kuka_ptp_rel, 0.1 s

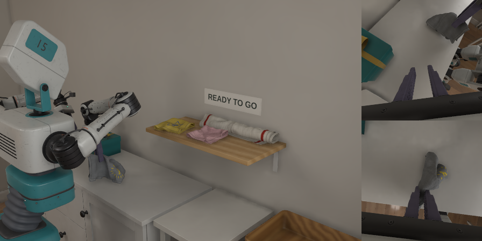R joints 111 -4 -102 94 -77 76 95, 378 95 155, 14 1 -99, -1 -100 -1, 11. L joints 88 86 -78 101 -61 86 -32, 408 360 204, 10 -50 -86, -77 -59 26, 32. Torso joints 305. Base. Camera -529 -1360 839, 68 68 -29, 71 -71 -1

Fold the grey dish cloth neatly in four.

R: PTP_REL {A1 -0.74, A2 0.12, A3 -0.44, A4 1.39, A5 -0.28, A6 -0.84, A7 1.14}
R: GRIP(5.4)
L: PTP_REL {A1 -0.14, A2 -1.16, A3 0.11, A4 1.00, A5 -1.09, A6 -1.17, A7 1.86}
